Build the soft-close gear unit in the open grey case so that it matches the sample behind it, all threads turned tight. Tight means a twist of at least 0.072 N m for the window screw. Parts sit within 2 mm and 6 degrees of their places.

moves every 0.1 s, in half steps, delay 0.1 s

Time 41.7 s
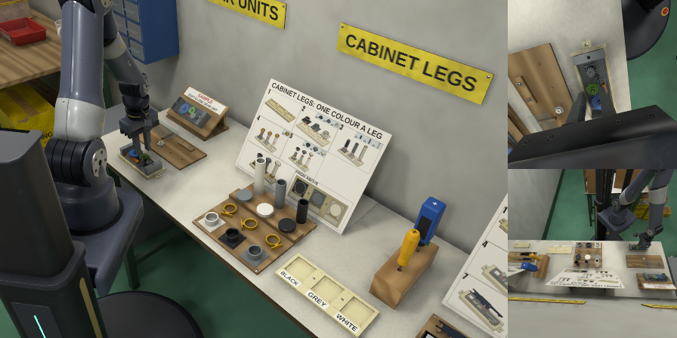C538 R422706530500600500436500423025e414574491

R511486524500462500500
R512494529500462500500
R512498533500462500500
R514500532500464500500
R513500530500464500500
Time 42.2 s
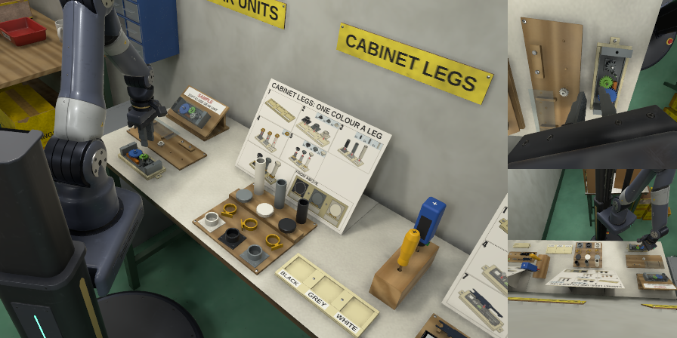C538 R425703537500600500467500406025e414574491

R513500530500464500500
R513500530500464500500
R513500530500464500500
R513500530500462500500
R514500532501462502500
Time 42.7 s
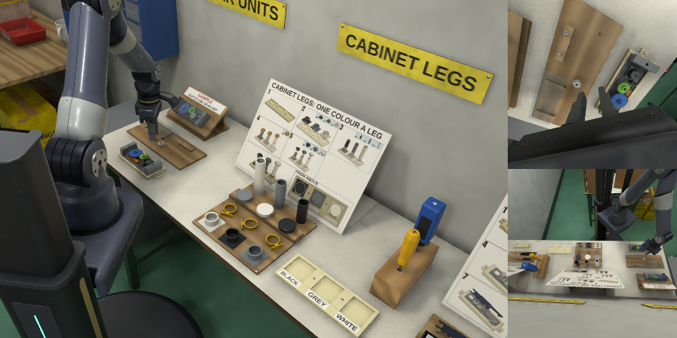C538 R428703546500600500501500400025e416577496

R513504530500464500500
R510510527500464500500
R506520518500464500500
R504522509502472499500
R502522503503484500500
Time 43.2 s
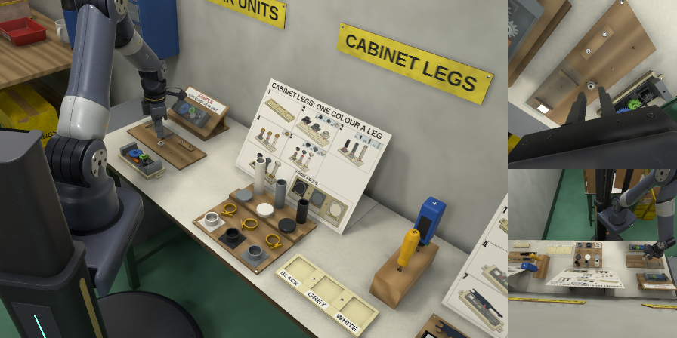C538 R431706553500600499535499406025e418581502

R500516500501492502500
R499510498
R499506498
hold
R502500499
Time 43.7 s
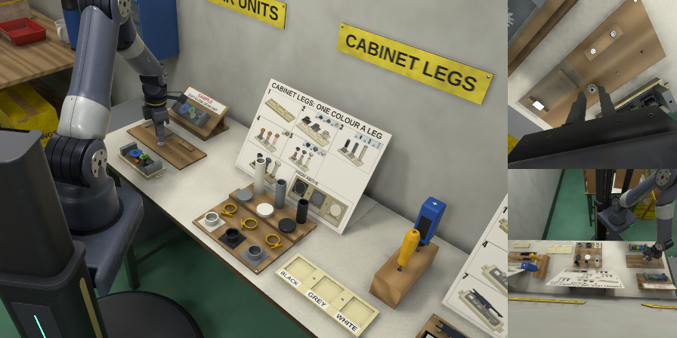C538 R431710554500600500540500408025e419583505

hold
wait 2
R500502500
R500508500
R502514499
R502518499
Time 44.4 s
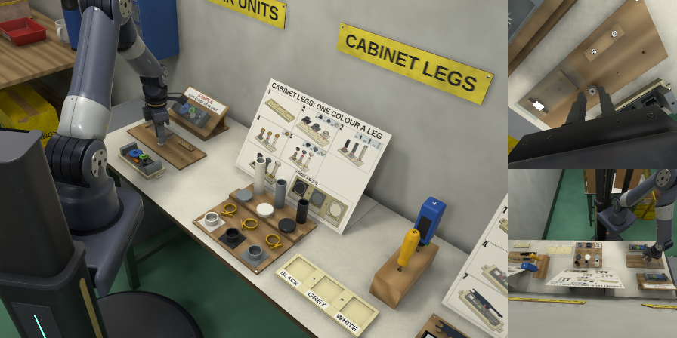C538 R431711554500600500540500408025e419584506

R502516499
R500510500
R499506498
hold
hold
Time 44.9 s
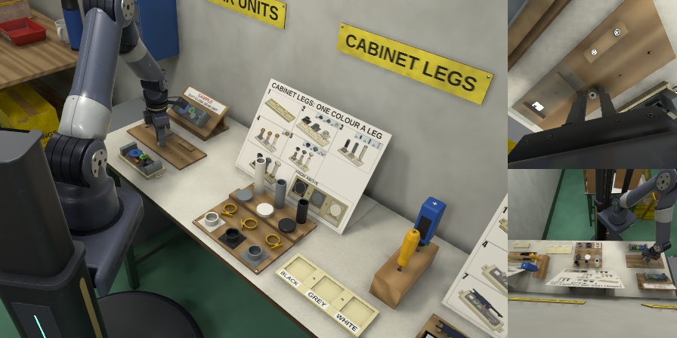C538 R431715554500600500540500408025e419586508

hold
R502498499500502500475
hold
hold
hold
R499500498
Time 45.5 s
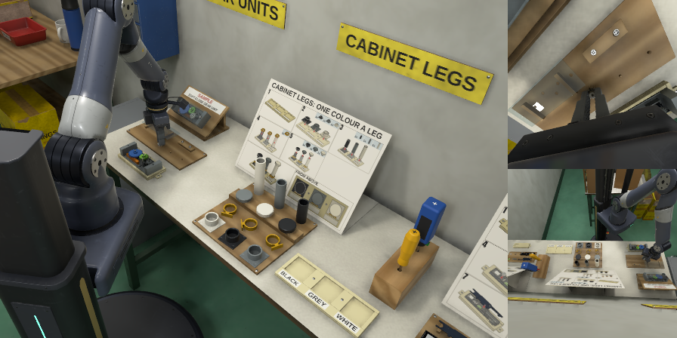C538 R431714554500600500539500408012e419586508

hold
R500498497
R500492497
R502486499
R500480500
R500472500
R499466498500504500500
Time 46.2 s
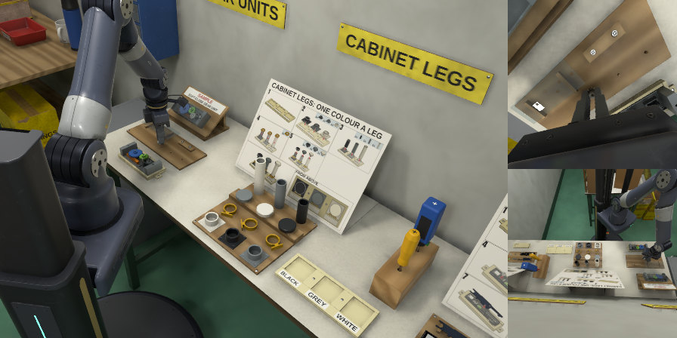C538 R431712554500600500539500408011e419585507

R500466493500514500500
R498468487500526500500
R494476479500534500500
R491486472500536500500
R492492466500538500500
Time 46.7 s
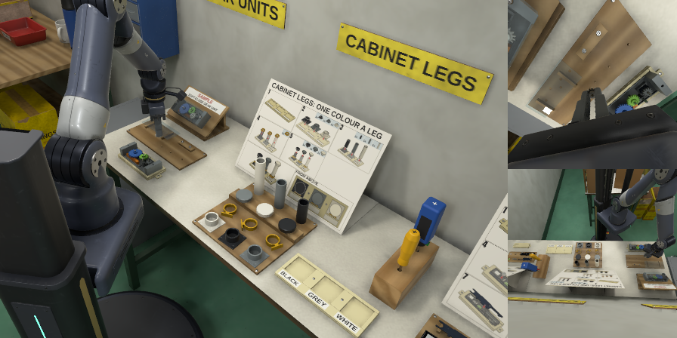C538 R430704551500600500522500403011e417580500

R490498463500538500500
R490500463499536498500
R490500463499536498500
R491498464500536500500
R491498464500538500500
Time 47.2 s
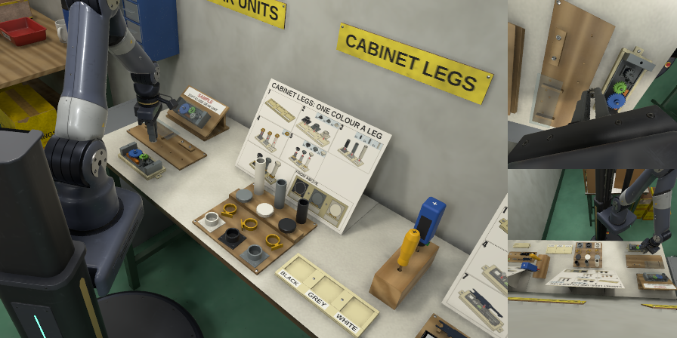C538 R427703542501600500487500401011e416576495

R491498464500536500500
R491498464500536500500
R491498464500536500500
R491500464500536500500
R490500463500536500500
